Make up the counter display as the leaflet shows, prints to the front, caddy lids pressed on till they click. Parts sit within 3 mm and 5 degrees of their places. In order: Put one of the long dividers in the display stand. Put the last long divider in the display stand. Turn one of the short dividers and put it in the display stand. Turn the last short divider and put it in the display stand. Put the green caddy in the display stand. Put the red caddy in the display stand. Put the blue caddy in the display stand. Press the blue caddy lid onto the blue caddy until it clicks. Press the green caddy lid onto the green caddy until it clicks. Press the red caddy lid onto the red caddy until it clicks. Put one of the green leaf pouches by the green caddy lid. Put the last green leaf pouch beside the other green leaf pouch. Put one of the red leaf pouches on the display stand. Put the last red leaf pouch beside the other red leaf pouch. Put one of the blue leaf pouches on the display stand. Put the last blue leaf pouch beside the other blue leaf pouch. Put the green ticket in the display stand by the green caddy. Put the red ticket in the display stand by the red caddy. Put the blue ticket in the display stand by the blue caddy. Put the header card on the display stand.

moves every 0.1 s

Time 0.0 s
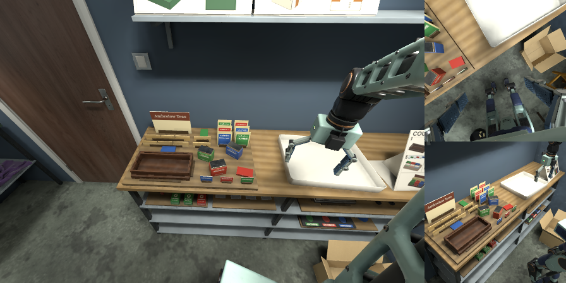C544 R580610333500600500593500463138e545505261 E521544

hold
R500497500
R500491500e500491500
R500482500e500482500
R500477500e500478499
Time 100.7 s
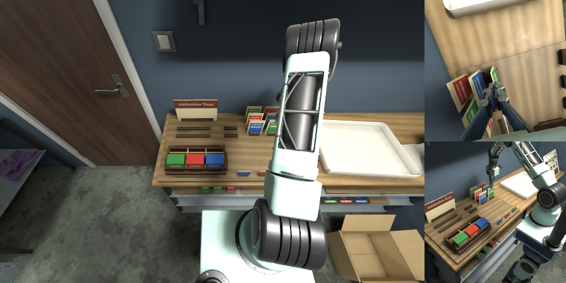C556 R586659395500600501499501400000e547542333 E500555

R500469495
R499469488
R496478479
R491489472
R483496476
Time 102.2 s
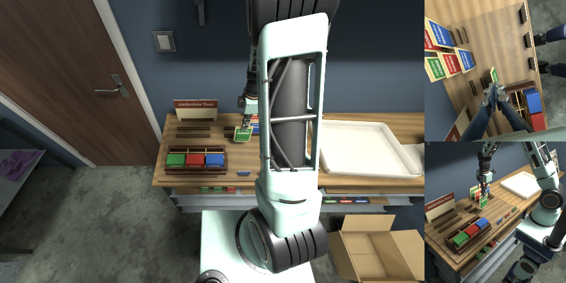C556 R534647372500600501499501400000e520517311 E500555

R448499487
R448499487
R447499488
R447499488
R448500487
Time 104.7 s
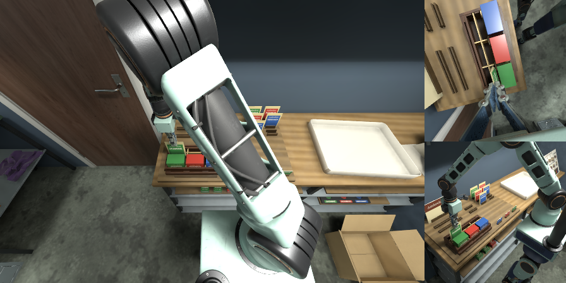C556 R455651353499600500499500400000e485522296 E500555

R500517500
R500519500
R500516500
R501511500
R500506500
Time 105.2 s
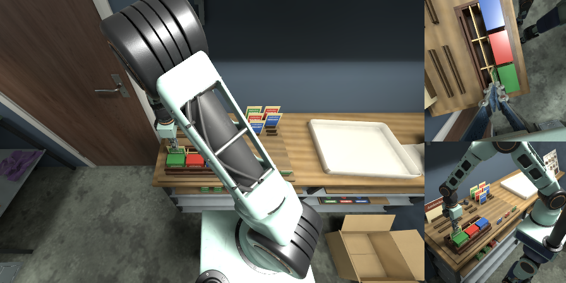C556 R455659353499600500499500400000e482526299 E500555

R500504500
R500503500
hold
hold
R500500500500500500510
R500500500500500500508
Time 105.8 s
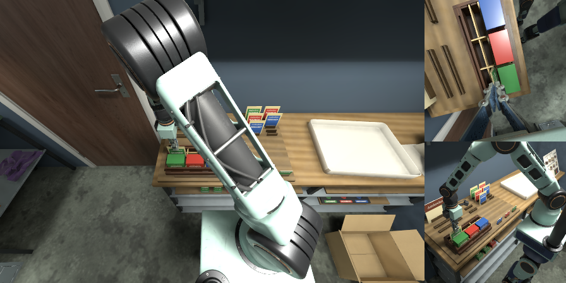C556 R455660353499600500499500400001e482526300 E500555

hold
hold
hold
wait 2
R501489500
R503480502
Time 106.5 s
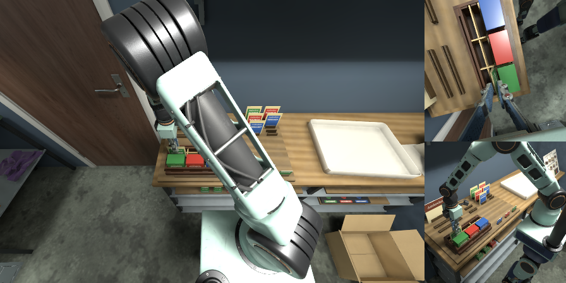C556 R455659353499600500499500400014e483525299 E500555

R512480508
R520486514
R524492517
R526495518500500500503
R529497519
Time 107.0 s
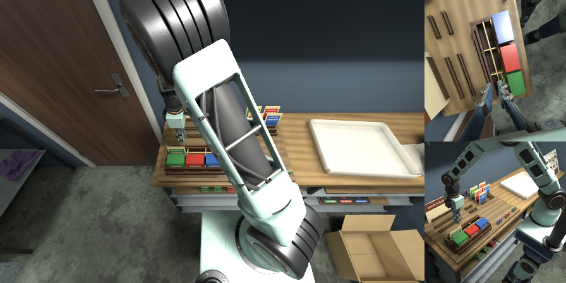C556 R466651360499600500499500400014e489522301 E500555

R532499521
R537500525
R540501528
R543501530
R544500530
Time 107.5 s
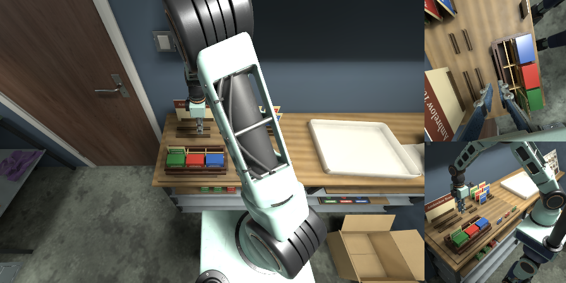C556 R486651374499600500499500400017e498523310 E500555

R545500530500500499503
R544501530
R544501530
R544501529
R544501530
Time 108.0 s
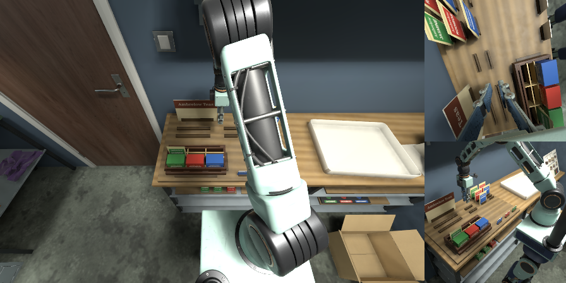C556 R511652391500600500499500400020e508529321 E500555

R544501530501500500503
R544501530
R544501529
R544501530
R542501529
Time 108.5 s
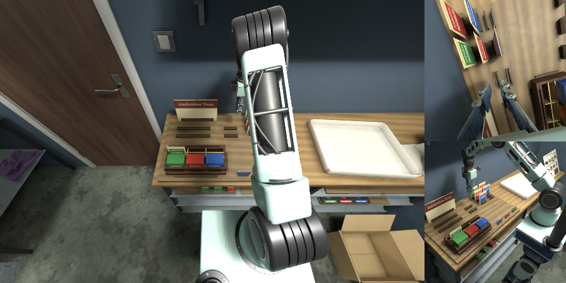C556 R535652407500600500499500400023e521539332 E500555

R536501525
R531501521
R525502518
R522502515501500500503
R520503513
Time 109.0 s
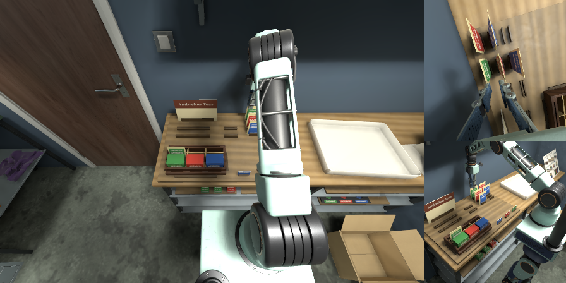C556 R552653418500600500499500400025e531550339 E500555

R518503512
R516506512
R514507510
R508506505
R503502501
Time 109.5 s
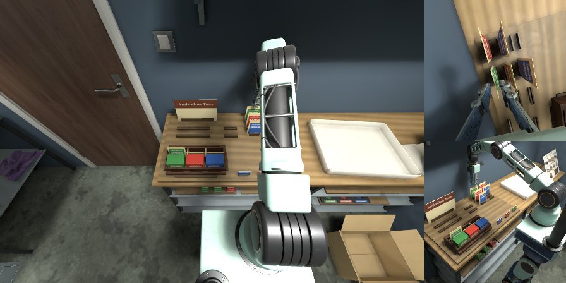C556 R560656423500600500499500400026e537558342 E500555

hold
hold
R500506501500500499493
R500512501500500499486
R499516500
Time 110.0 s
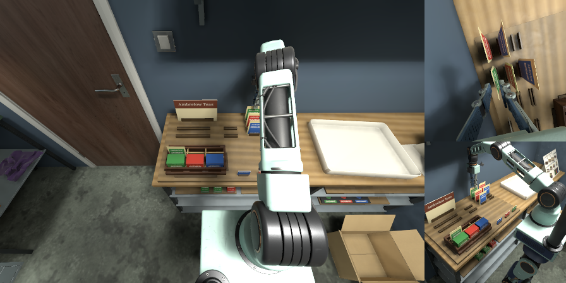C556 R560658423501600501499501400018e537560343 E500555

R500515500
R500509500
hold
hold
R500500500500500500488
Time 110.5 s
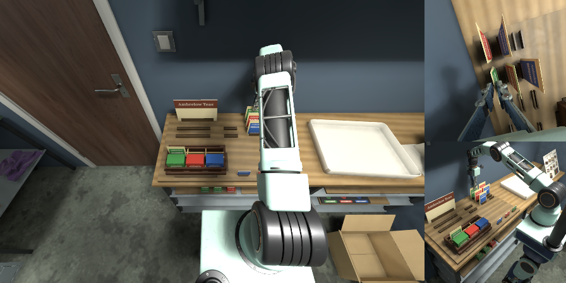C556 R560662423501600501499501400012e537562344 E500555

R500500500
hold
hold
hold
hold
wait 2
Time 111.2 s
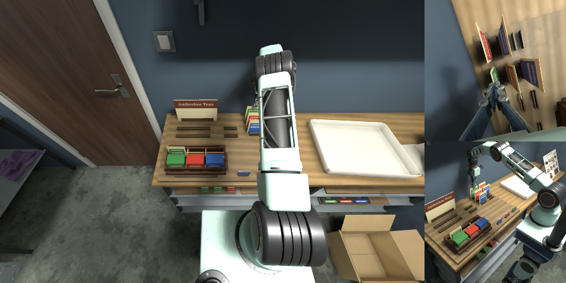C556 R560662423501600501499501400000e537562344 E500555

R500488500
R498477500
R489474500
R478480500
R468486501
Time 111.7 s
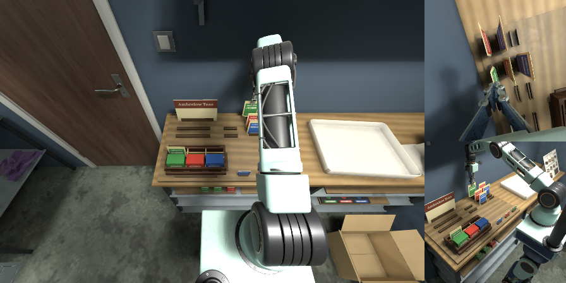C556 R553652423501600501499501400000e534556342 E500555

R460492498
R453495493
R448496486
R448496477
R453497471
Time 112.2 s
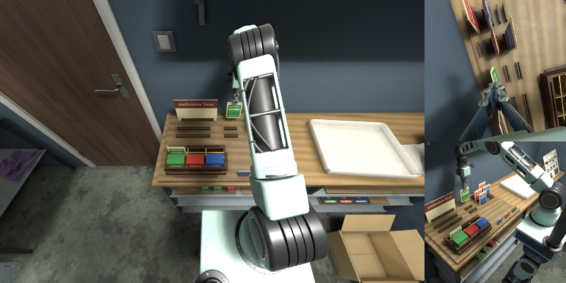C556 R527649416501600501499501400000e520546336 E500555

R455497468
R456497466
R456497465
R456497465
R456497465
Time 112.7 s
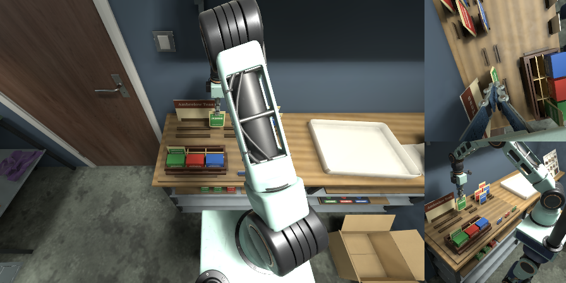C556 R502648397501600501499501400000e506533324 E500555

R456497465
R456497465
R455497465
R456498465
R457498466
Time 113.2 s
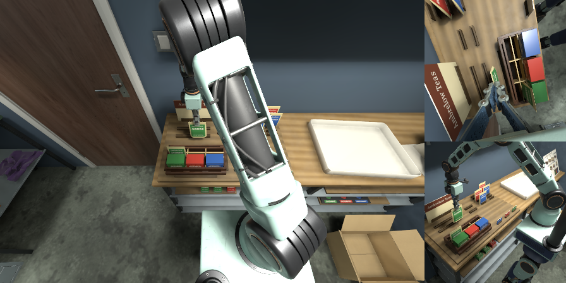C556 R478647378501600501499501400000e495525310 E500555

R462498470
R467498474
R473499479
R477500482
R480501484
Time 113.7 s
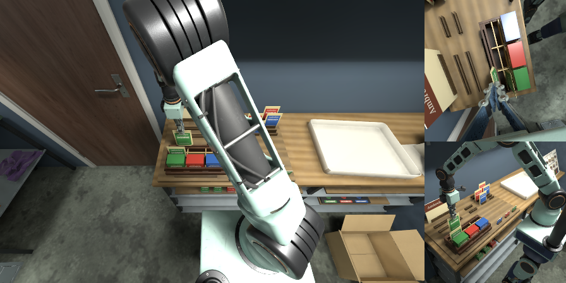C556 R462646365501600501499501400000e488523302 E500555

R482502486
R483504487
R486506489
R492505493
hold
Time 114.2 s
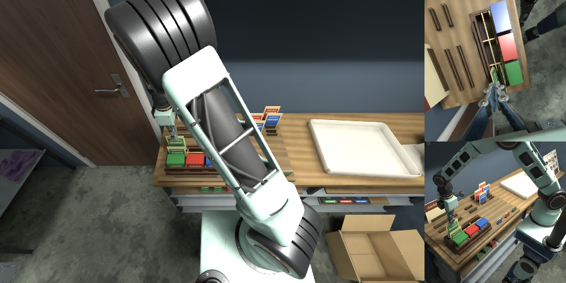C556 R455648360501600501499501400000e485523299 E500555

R500500500
hold
hold
R500502500
R500505501
R500510500
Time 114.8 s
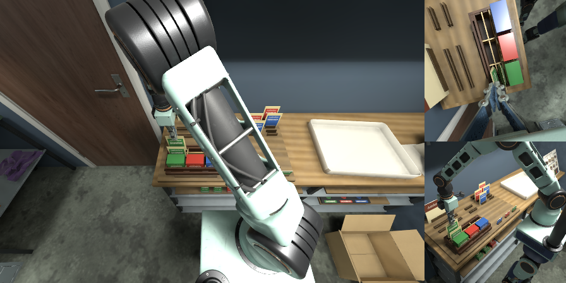C556 R455649360500600500499500400000e484524299 E500555

R500514500
R500517500
R500518500
R501515500
R501511500
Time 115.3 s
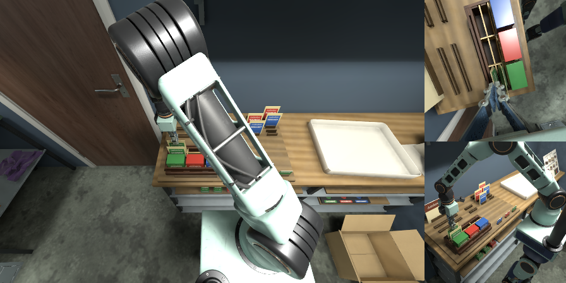C556 R455658360500600500499500400000e482528302 E500555

R500507500
R500505500
hold
hold
hold
